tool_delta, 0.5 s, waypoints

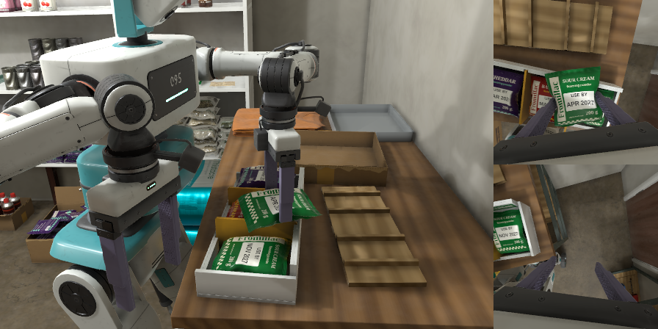R -150 393 497, 0 100 0, -44 0 -90, 97. L 52 423 763, 0 100 0, 20 0 -98, 97. Base. Camera 560, -1 40 91, 100 3 0

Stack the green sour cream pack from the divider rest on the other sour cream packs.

R500500500 L432542500499500541498 B500500500
